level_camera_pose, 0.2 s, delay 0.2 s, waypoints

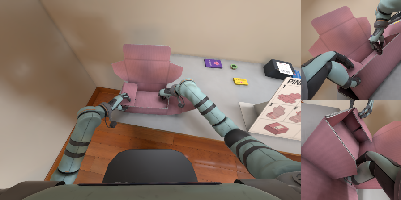R 80 568 365, 0 98 18, -95 -6 31, 0, tips 11 30 104, 17 40 105, 7 40 105. L -122 499 283, 40 88 26, -29 40 -87, 34, tips 14 -18 104, 17 -60 105, 4 -68 105. Base. Head 0 52. Camera 583, 0 85 53, 100 0 0
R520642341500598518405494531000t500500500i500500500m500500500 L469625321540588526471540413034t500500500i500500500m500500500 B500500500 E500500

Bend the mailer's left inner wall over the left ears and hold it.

R520645341500598518405494530001t504524489i498484491m498491495 L468625321534587534497537407017t500498500m499507500 B500501500
